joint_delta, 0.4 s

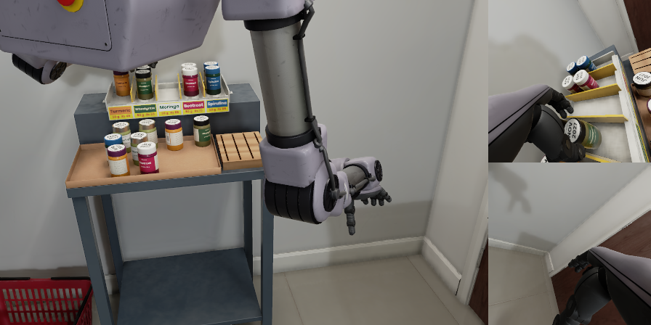R joints 3 6 72 164 28 -166, 514 -245 741, 18 -20 -96, 98 -6 20, 96, tips 15 -12 123, 26 105 124, 5 106 125, -16 106 122, -40 102 103. L joints 24 35 85 37 -71 -20, 583 509 1017, 4 16 -99, -97 23 0, 57, tips 15 -11 125, 24 -83 126, 5 -82 125, -11 -40 64, -27 -37 58. Torso joints 560. Base. Camera -425 -476 1365, 76 46 -45, 51 -86 -2

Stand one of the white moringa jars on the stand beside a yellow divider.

R500500501499500500500 L380535679456459794501t500500500i500500500m500500500r500500502l500499501 B500500500
